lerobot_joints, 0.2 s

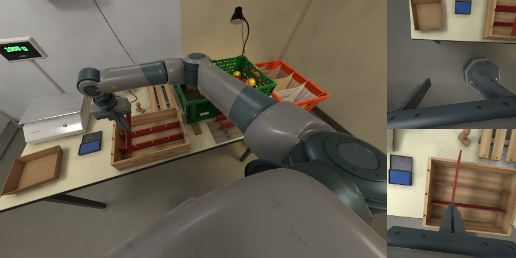R joints 83 7 -86 89 -100 93 -86, 592 69 179, 5 -2 -100, -22 -98 1, 3. L joints 96 88 -71 133 108 -108 48, 354 454 348, 0 0 -100, 0 -100 0, 128. Torso joints 705. Base. Head -29 54. Camera 119 -32 681, 51 -29 -81, -48 -88 0
{"right_j1.pos": 82.8, "right_j2.pos": 6.8, "right_j3.pos": -86.5, "right_j4.pos": 89.2, "right_j5.pos": -100.2, "right_j6.pos": 92.9, "right_j7.pos": -85.6, "right_grip.pos": 2, "left_j1.pos": 95.8, "left_j2.pos": 87.9, "left_j3.pos": -70.6, "left_j4.pos": 133.3, "left_j5.pos": 107.9, "left_j6.pos": -108.0, "left_j7.pos": 48.3, "left_grip.pos": 100, "t1.pos": 705.4, "forward.pos": 0.0, "left.pos": 0.0, "turn_left.pos": 0.0, "pan.pos": -28.8, "tilt.pos": 53.9}

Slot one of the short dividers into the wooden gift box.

{"right_j1.pos": 81.9, "right_j2.pos": 6.0, "right_j3.pos": -87.3, "right_j4.pos": 87.6, "right_j5.pos": -101.7, "right_j6.pos": 91.5, "right_j7.pos": -86.9, "right_grip.pos": 0, "left_j1.pos": 95.8, "left_j2.pos": 87.9, "left_j3.pos": -70.6, "left_j4.pos": 133.3, "left_j5.pos": 107.9, "left_j6.pos": -108.0, "left_j7.pos": 48.3, "left_grip.pos": 100, "t1.pos": 705.5, "forward.pos": 0.0, "left.pos": 0.0, "turn_left.pos": 0.0, "pan.pos": -28.8, "tilt.pos": 53.9}
